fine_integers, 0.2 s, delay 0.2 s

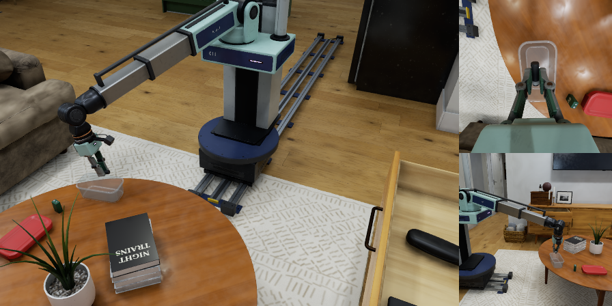R 804 -178 512, -5 25 -97, 98 21 0, 13. Camera 1545 657 1333, -74 -34 -59, -42 91 1
80411,-17762,51167,-18373,-22807,-2443,1274

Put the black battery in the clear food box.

80684,-16703,47753,-18268,-22882,-2430,0
